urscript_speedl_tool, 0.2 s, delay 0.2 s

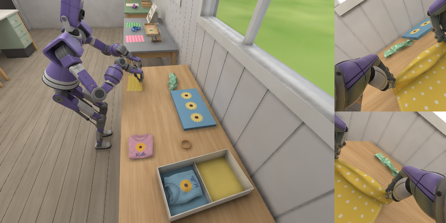R -201 739 1132, 16 99 5, 95 -17 27, 0, tips 15 39 125, 20 53 126, 5 48 126, -13 47 122. L -239 753 1330, 18 98 -5, -98 18 -6, 0, tips 15 -37 125, 22 -49 125, 6 -49 126, -12 -47 122. Base. Camera 841, 3 70 71, 100 -4 0

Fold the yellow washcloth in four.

speedl(in_tool([0.009, -0.045, -0.003, -0.04, -0.02, 0.00]), a=5) # right
rq_move(255) # right
set_thumb([0.000, 0.000, 0.000]) # right
set_index([0.000, 0.000, 0.000]) # right
set_middle([0.000, 0.000, 0.000]) # right
set_ring([0.000, 0.000, 0.000]) # right
speedl(in_tool([-0.004, 0.028, -0.006, 0.04, 0.01, 0.00]), a=5) # left
rq_move(255) # left
set_thumb([0.000, 0.000, 0.000]) # left
set_index([0.000, 0.000, 0.000]) # left
set_middle([0.000, 0.000, 0.000]) # left
set_ring([0.000, 0.000, 0.000]) # left
set_base([0.000, 0.000, 0.00])
